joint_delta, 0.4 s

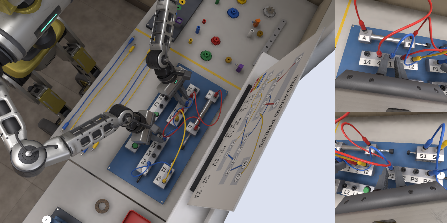R joints 86 31 -105 98 46 -52 68, 561 -64 76, 61 21 -77, 32 -95 0, 19. L joints 88 33 -107 100 44 -60 80, 562 107 75, 64 -6 -77, -10 -99 -1, 19. Torso joints 345. Base. Camera 649 -335 1163, -10 32 -94, 86 50 8

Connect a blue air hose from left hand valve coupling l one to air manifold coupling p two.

R563549491614594421433500 L560539494614589422431500 T499 B500500500
